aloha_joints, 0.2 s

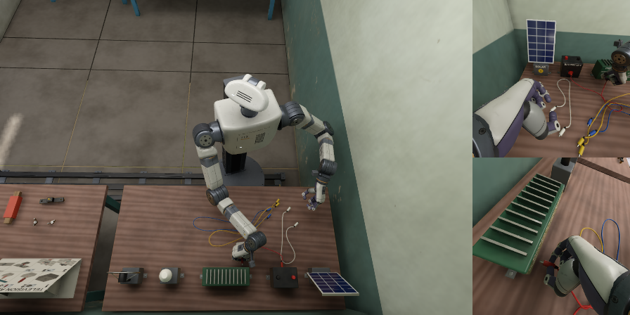R joints 36 2 -22 75 -14 -109 131, 628 -192 34, 39 12 -91, -33 -91 -26, 0, tips 17 35 107, 19 55 109, 7 45 62, -10 43 56, -22 42 51. L joints 3 45 -2 130 57 -67 49, 463 195 179, 2 -62 -78, -100 -4 0, 11, tips 17 -29 106, 18 -65 108, 6 -43 74, -10 -40 66, -22 -39 60. Torso joints 722. Base. Camera 679 -295 1518, -38 15 -91, 30 95 4
[0.048, 0.792, -0.042, 2.268, 1.000, -1.161, 0.847, 0.11, 0.017, -0.029, 0.106, 0.018, -0.065, 0.108, 0.006, -0.043, 0.074, -0.010, -0.040, 0.066, -0.022, -0.039, 0.060, 0.624, 0.029, -0.390, 1.305, -0.246, -1.905, 2.292, 0.00, 0.017, 0.035, 0.107, 0.019, 0.055, 0.109, 0.007, 0.045, 0.062, -0.010, 0.043, 0.056, -0.022, 0.042, 0.051, 0.722, 0.000, 0.000, 0.000]

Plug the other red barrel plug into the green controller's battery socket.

[0.048, 0.792, -0.042, 2.268, 1.000, -1.161, 0.847, 0.11, 0.017, -0.028, 0.106, 0.017, -0.066, 0.108, 0.006, -0.044, 0.074, -0.010, -0.040, 0.066, -0.021, -0.039, 0.060, 0.642, 0.027, -0.384, 1.272, -0.243, -1.889, 2.288, 0.00, 0.019, 0.050, 0.098, 0.022, 0.040, 0.100, 0.007, 0.045, 0.062, -0.010, 0.043, 0.056, -0.022, 0.042, 0.051, 0.722, 0.000, 0.000, 0.000]
